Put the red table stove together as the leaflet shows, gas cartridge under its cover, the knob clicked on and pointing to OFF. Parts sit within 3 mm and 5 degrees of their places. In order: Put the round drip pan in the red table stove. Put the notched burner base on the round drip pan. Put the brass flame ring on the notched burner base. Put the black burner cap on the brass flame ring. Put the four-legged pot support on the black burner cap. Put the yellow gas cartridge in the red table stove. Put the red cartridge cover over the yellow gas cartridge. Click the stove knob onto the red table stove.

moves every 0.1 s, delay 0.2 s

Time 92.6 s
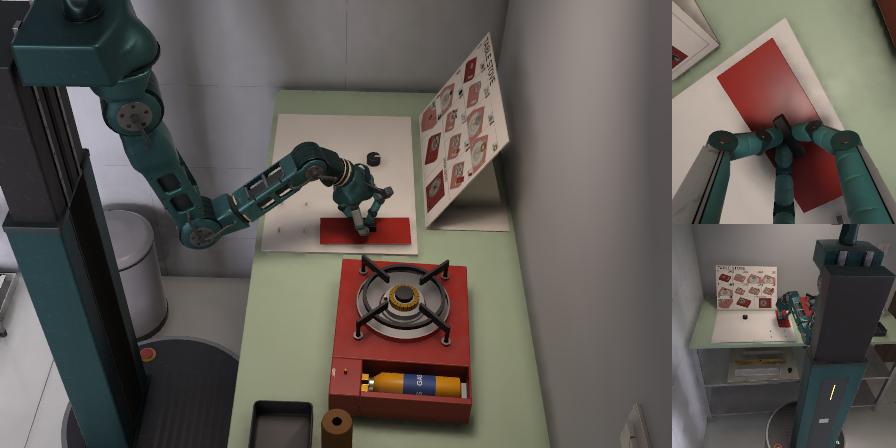C545 R514836586526597499414523455009t500490648i516509652m491505648e425812562

R501453496500500499500
R502444488500500497500
R504445474500501494500
R506454459501501489500
R507464447501501487500
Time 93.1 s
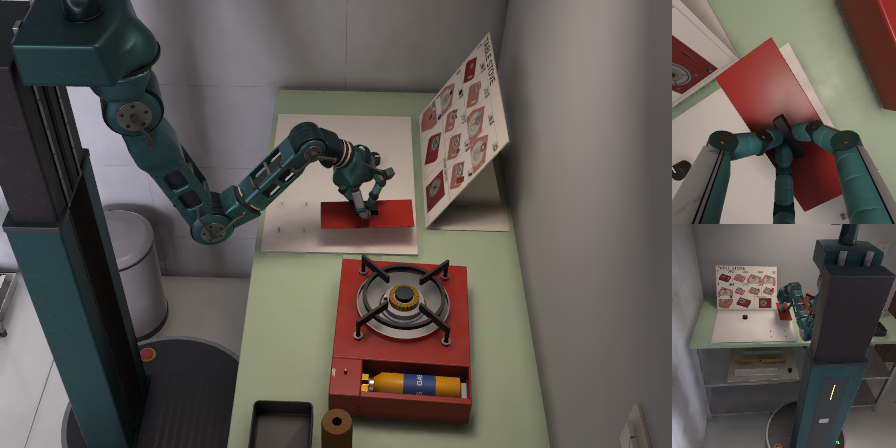C545 R514819584528596499414525455008t500490648i516509652m492505648e433809563

R508471441500502487500
R510476439498502488500
R511482439496502491500
R511488438495503495500
R511493437494504498500
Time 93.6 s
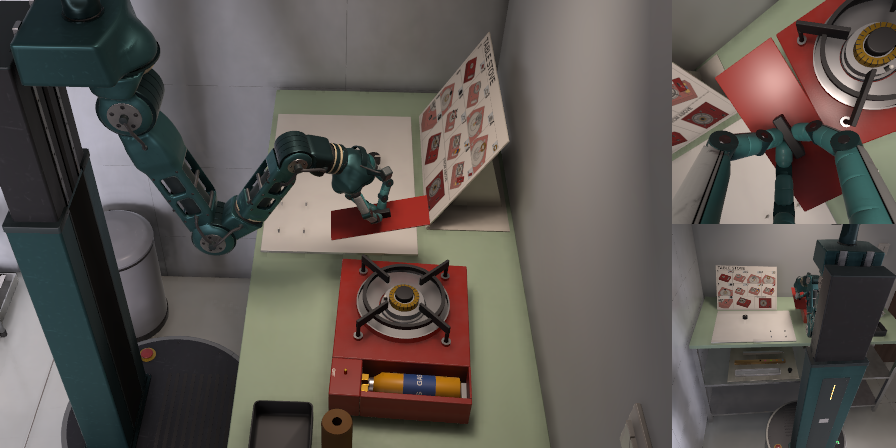C545 R518800557548588498421543457008t500490648i516509652m492505648e436809554

R511496436493504499500
R511497436493504500500
R512496436494504501500
R512495436496503504500
R512495435500502508500
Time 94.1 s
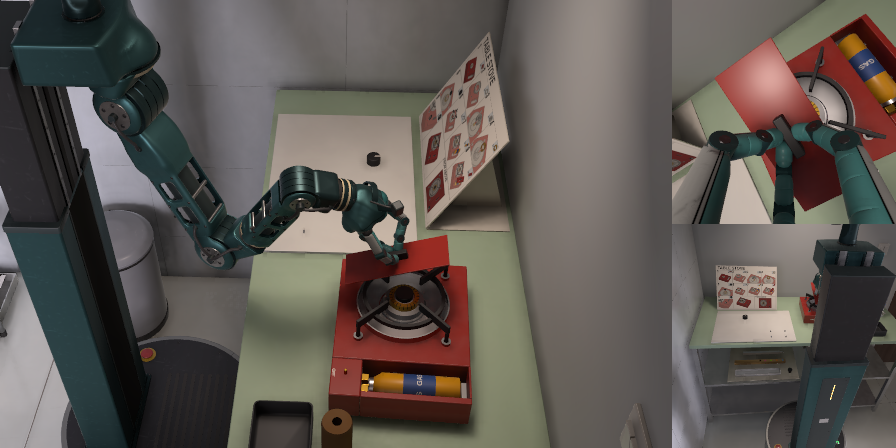C545 R524796522552584486420542457008t500490648i516509652m492505648e441805540

R513495435505502512500
R512501438507502514500
R511511443508501514500
R508524456507501512500
R504537477
